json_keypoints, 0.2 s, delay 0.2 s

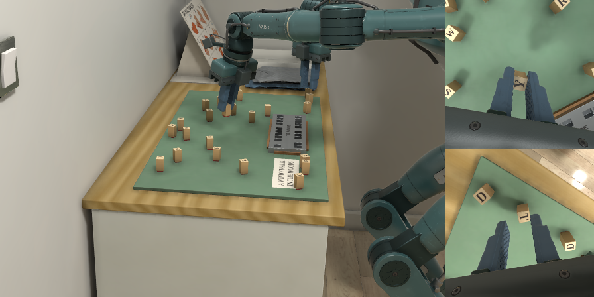R 388 -222 68, 0 1 -100, -69 72 0, 27. L 593 75 84, 19 -16 -97, -67 -74 -1, 15. Base. Camera 434 1583 562, 10 -93 -36, -99 -12 2
{"right": {"points": [387.9, -223.2, 188.0, 404.6, -239.1, 67.9, 372.3, -205.3, 68.1]}, "left": {"points": [570.4, 93.4, 200.8, 581.2, 61.7, 84.3, 604.5, 87.6, 84.6]}, "base": [0.0, 0.0, 0.000]}

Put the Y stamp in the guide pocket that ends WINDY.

{"right": {"points": [388.0, -223.2, 187.4, 404.6, -239.1, 67.4, 372.3, -205.3, 67.5]}, "left": {"points": [490.2, 80.9, 205.4, 482.3, 50.2, 88.7, 512.0, 56.9, 88.9]}}
